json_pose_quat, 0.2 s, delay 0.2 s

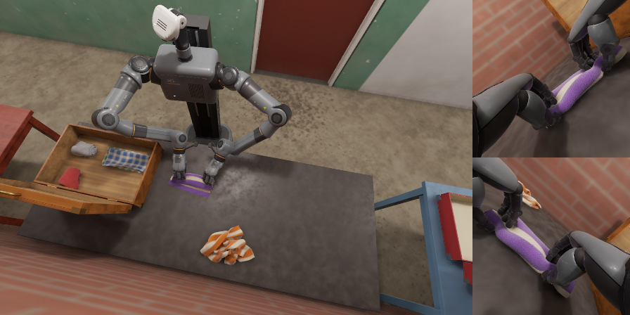R 466 -16 786, 29 2 -96, 95 4 29, 21, tips 17 27 124, 25 64 125, 6 65 124, -14 63 122. L 480 125 786, 41 -17 -90, -83 35 -44, 18, tips 17 -28 124, 25 -63 126, 6 -63 125, -14 -64 121. Base. Camera 846 288 1999, -39 -1 -92, -9 100 3
{"right": {"position": [0.466, -0.016, 0.786], "rotation": [0.100, 0.685, 0.713, 0.110], "gripper": 0.021, "thumb": [0.017, 0.027, 0.124], "index": [0.025, 0.064, 0.125], "middle": [0.006, 0.065, 0.124], "ring": [-0.014, 0.063, 0.122]}, "left": {"position": [0.480, 0.125, 0.786], "rotation": [0.126, -0.537, 0.812, -0.190], "gripper": 0.018, "thumb": [0.017, -0.028, 0.124], "index": [0.025, -0.063, 0.126], "middle": [0.006, -0.063, 0.125], "ring": [-0.014, -0.064, 0.121]}, "base": [0.000, 0.000, 0.000]}

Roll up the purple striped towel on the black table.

{"right": {"position": [0.471, -0.018, 0.779], "rotation": [0.095, 0.687, 0.713, 0.104], "gripper": 0.003, "thumb": [0.017, 0.030, 0.123], "index": [0.025, 0.063, 0.125], "middle": [0.006, 0.059, 0.125], "ring": [-0.013, 0.055, 0.121]}, "left": {"position": [0.486, 0.124, 0.782], "rotation": [0.124, -0.538, 0.813, -0.187], "gripper": 0.000, "thumb": [0.017, -0.035, 0.124], "index": [0.024, -0.053, 0.125], "middle": [0.006, -0.055, 0.125], "ring": [-0.014, -0.058, 0.121]}}
